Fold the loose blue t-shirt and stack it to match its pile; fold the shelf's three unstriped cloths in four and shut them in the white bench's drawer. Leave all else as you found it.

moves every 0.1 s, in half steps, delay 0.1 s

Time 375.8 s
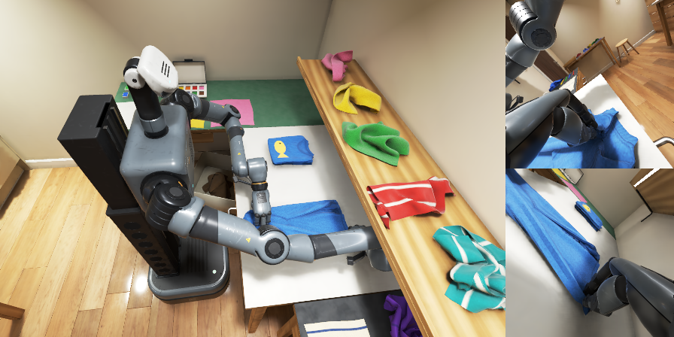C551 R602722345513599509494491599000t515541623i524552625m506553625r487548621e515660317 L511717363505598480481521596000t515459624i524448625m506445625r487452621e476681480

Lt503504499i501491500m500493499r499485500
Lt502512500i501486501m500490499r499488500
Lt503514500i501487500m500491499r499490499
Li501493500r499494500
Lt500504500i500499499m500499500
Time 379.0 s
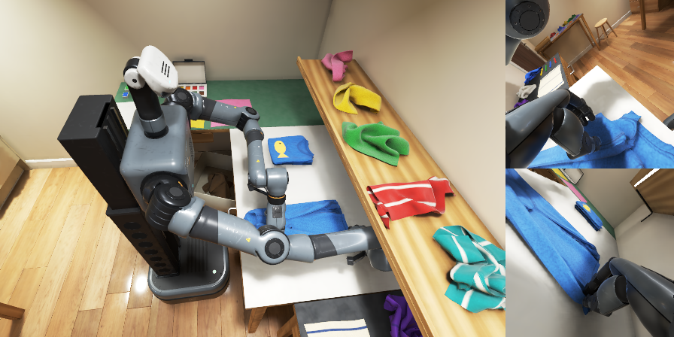C551 R602722345513599509494491599000t515541623i524552625m506553625r487548621e515660317 L522711351498599513490487599029t517476623i526431625m506430624r485431621e498666455

L500500498
hold
L500500500
hold
L500506498502500500500
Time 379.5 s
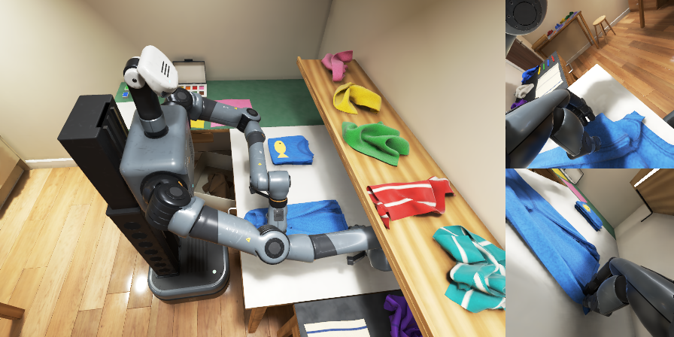C551 R602722345513599509494491599000t515541623i524552625m506553625r487548621e515660317 L522711351499599514490486599029t517476623i526431625m506430624r485431621e498666454

L500512498
L502516498502498500500
L502518498502496500500
L500520498504498500500
L500520498504498499500
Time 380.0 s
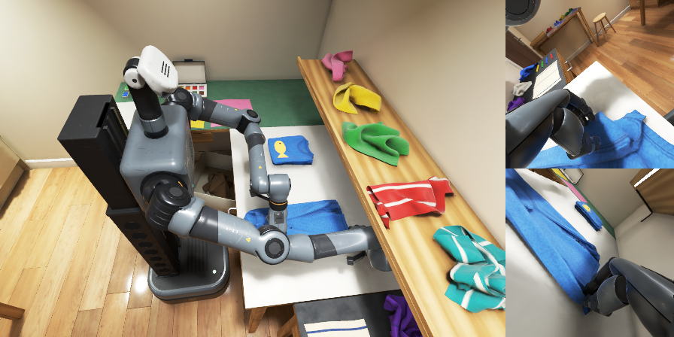C551 R602722345513599509494491599000t515541623i524552625m506553625r487548621e515660317 L523715350498599516489484598029t517476623i526431625m506430624r485431621e498667452

L500520496
L500518496502498500500
L500516498
L500514500502498500500
L500508500
